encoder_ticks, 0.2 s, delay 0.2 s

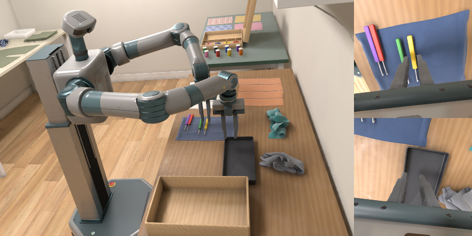R joints 98 30 -100 77 98 -85 -41, 715 -209 84, 0 0 -100, 100 -6 0, 32. L joints 102 15 -109 94 100 -73 160, 600 9 43, 0 0 -100, 99 -12 0, 21. Torso joints 606. Base. Camera 711 -1421 895, -15 85 -50, 99 10 -13
3161,2394,910,2928,3161,1079,1584,32,3204,2215,807,3122,3184,1216,3865,21,606,0,0,2048

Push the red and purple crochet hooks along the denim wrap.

3161,2394,910,2929,3161,1079,1585,32,3206,2232,816,3159,3177,1211,3640,25,606,0,0,2048
